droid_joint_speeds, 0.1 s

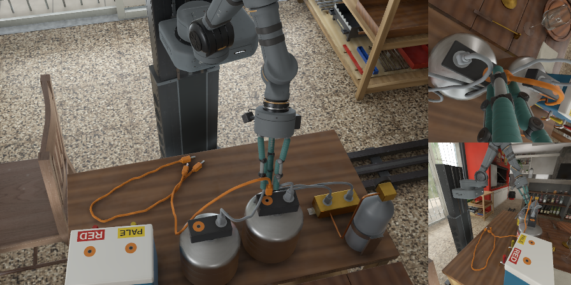R joints 7 -18 21 128 -81 22 12, 637 -29 294, 48 -23 -85, 76 -38 53, 21. Torso joints 871. Base. Camera 1185 -429 1265, -58 25 -77, 39 92 1

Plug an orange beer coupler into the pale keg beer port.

[0.07, -0.17, 0.19, 0.02, -0.52, 0.11, 0.54, 1.00, 0.000, 0.000, 0.000, 0.00]
